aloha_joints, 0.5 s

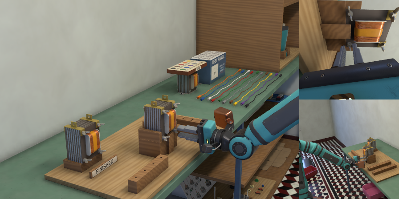R joints -9 -2 136 1 -44 75, 728 106 87, 99 15 0, -4 24 97, 20. Base. Camera -62 1214 653, 61 -73 -31, -77 -64 -3
[-0.161, -0.036, 2.373, 0.012, -0.772, 1.314, 0.18, 0.000, 0.000, 0.000]

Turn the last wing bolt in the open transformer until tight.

[-0.164, -0.201, 2.444, 0.019, -0.677, 1.309, 0.73, 0.000, 0.000, 0.001]
